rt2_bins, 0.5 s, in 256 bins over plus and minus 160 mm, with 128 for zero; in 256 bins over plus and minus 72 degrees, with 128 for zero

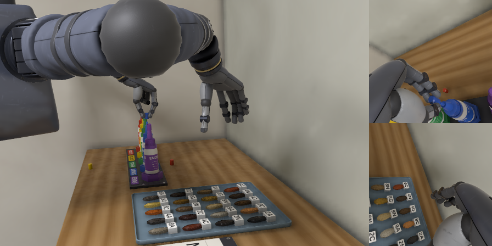R 406 -315 237, 0 0 -100, 95 30 0, 96, tips 15 -12 123, 21 106 124, 4 106 125, -13 107 122, -28 104 102. L 493 127 202, 1 0 -100, -99 17 -1, 5, tips 15 -36 124, 24 -56 126, 6 -56 125, -10 -42 56, -22 -42 51. Base. Camera -173 -949 395, 60 78 -18, 79 -61 -5

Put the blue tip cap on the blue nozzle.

0 128 128 128 128 128 128 0 128 128 128 128 128 128 128 128 128 128 128 128 128 128 128 128 128 118 127 127 128 255 128 128 128 128 128 128 128 128 128 128 128 128 128 128 128 128 128 128
